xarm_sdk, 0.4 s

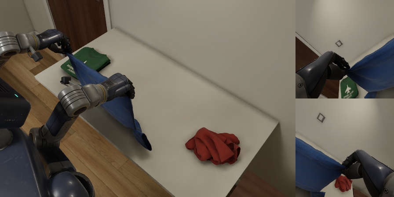R 417 -29 1195, 43 2 -90, 90 5 43, 0, tips 15 41 124, 21 54 126, 4 53 126, -12 47 122, -28 49 109. L 399 297 1195, 43 3 -90, -90 -6 -43, 0, tips 15 -43 124, 26 -52 125, 4 -54 126, -12 -47 122, -27 -49 109. Base. Camera 47 -524 1897, 45 46 -77, 71 -70 0
right.set_servo_cartesian([417.1, -28.9, 1195.1, 154.8, 0.1, 93.4])
right.set_gripper_position(0)
right.move_thumb(14.9, 40.9, 124.4)
right.move_index(21.3, 54.4, 126.0)
right.move_middle(4.0, 52.8, 126.5)
right.move_ring(-12.5, 47.3, 122.1)
right.move_little(-27.6, 48.8, 109.3)
left.set_servo_cartesian([398.6, 296.6, 1195.4, -154.8, 0.0, -86.5])
left.set_gripper_position(0)
left.move_thumb(14.6, -42.9, 124.3)
left.move_index(26.4, -51.7, 124.9)
left.move_middle(4.3, -54.5, 126.1)
left.move_ring(-12.4, -47.3, 121.9)
left.move_little(-27.2, -48.8, 108.9)
base.move(0.0, 0.0, 0.0)

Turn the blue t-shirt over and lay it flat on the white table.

right.set_servo_cartesian([424.4, -28.9, 1192.6, 155.1, 0.1, 93.4])
right.move_thumb(20.0, 76.3, 105.5)
right.move_index(19.3, 34.0, 116.4)
right.move_middle(4.9, 40.8, 120.0)
right.move_ring(-12.5, 47.6, 122.0)
right.move_little(-27.7, 49.6, 109.2)
left.set_servo_cartesian([405.9, 296.8, 1193.0, -155.0, 0.0, -86.5])
left.move_thumb(20.2, -77.8, 105.3)
left.move_index(19.1, -35.2, 116.7)
left.move_middle(4.9, -41.9, 119.9)
left.move_ring(-12.4, -47.2, 121.9)
left.move_little(-27.1, -49.5, 108.9)
base.move(-0.5, -0.1, 0.0)
